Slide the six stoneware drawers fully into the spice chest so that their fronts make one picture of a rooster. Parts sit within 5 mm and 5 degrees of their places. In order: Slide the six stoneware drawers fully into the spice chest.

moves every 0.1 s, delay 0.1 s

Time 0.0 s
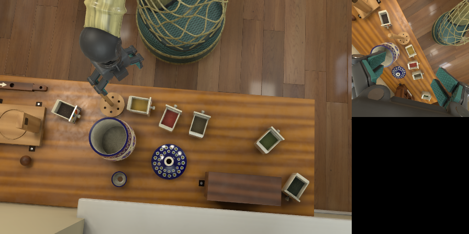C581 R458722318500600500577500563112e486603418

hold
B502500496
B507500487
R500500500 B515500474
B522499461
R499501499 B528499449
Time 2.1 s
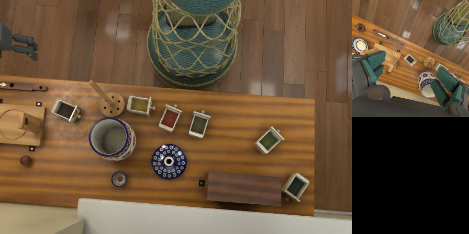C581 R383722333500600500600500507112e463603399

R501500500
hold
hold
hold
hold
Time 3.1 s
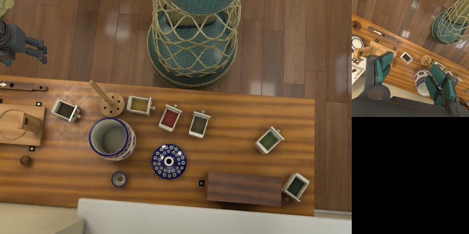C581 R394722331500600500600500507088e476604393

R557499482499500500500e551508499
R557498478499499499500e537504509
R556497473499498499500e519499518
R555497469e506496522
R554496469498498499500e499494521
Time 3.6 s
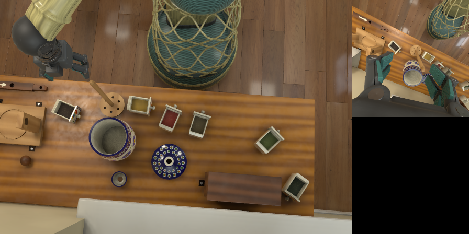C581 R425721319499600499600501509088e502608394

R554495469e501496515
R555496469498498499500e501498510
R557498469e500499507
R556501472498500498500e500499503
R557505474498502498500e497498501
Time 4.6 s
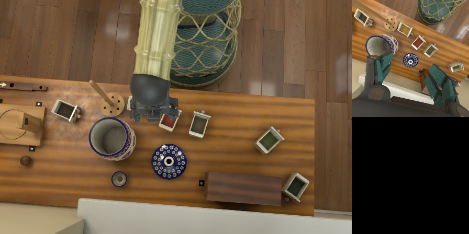C581 R487728292499600494600501502088e502607398

R556528491497511498500e491503482
R554531494497512498500e499506479
R554532496498512499500e500508476
R554532496498512500500e500510473
R554533496497513499500e503512471
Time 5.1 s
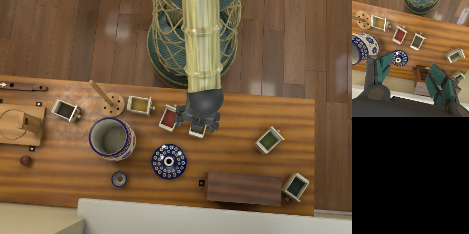C581 R517744288497600491598501481088e501610387

R554532495497513499500e506515470
R554532496498512499500e510518468
R553532496498512500500e513520468
R547528496498511500500e514519472
R528516498498506499500e507512484
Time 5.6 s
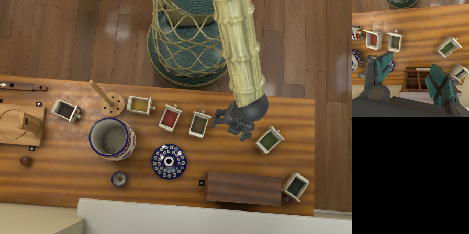C581 R546763287493599489591502458088e508620370

R510504499
hold
R499498500500500499500
hold
hold
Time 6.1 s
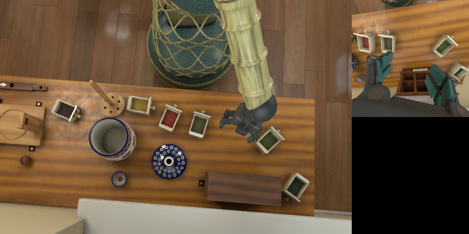C581 R550765286494599488589500455088e510623366

Re491500495
Re482500489
Re477501486
Re476502485
Re476503485
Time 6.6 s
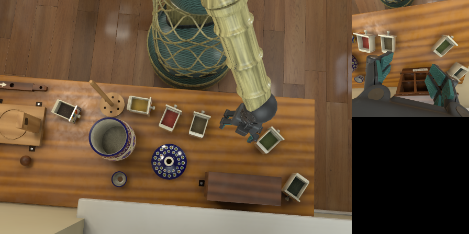C581 R550765286494599488589500455088e501623360

Re476504485
Re476505484
Re475506484
Re475507484
Re475509484
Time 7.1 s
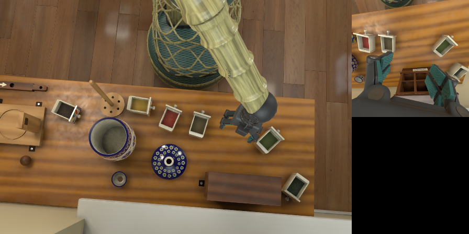C581 R550765286494599488589500455088e490625353

Re474510483
Re474511482
Re474513482
Re474515482
Re474516482
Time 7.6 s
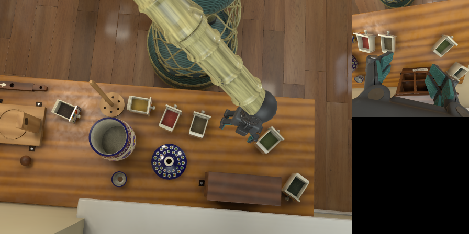C581 R550765286494599488589500455088e476631344

Re475517482
Re475519482
Re475521482
Re476522482
Re476524481
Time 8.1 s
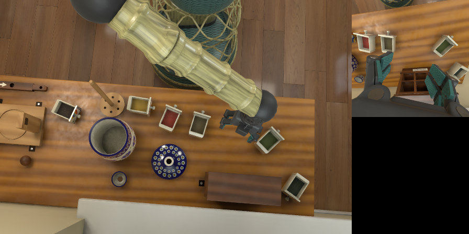C581 R550765286494599488589500455088e463641334

Re477526481
Re478527482
Re480528483
Re480530484
Re481531484
